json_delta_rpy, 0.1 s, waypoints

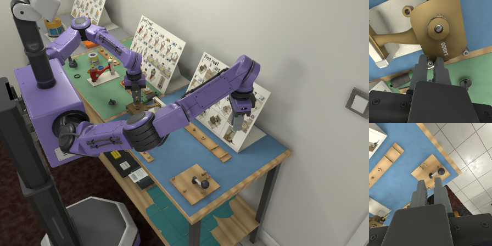R 540 -466 331, 0 0 -100, -42 -91 0, 15. L 415 99 113, 0 0 -100, -92 40 0, 15. Base. Camera -10 -1050 1043, 38 64 -67, 86 -51 0

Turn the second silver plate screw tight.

{"right": {"position": {"x": 0.0, "y": -0.4, "z": 0.2}}, "left": {"position": {"x": -0.1, "y": 0.7, "z": 0.4}, "rotation": {"roll": 0.0, "pitch": 0.0, "yaw": 48.9}}}
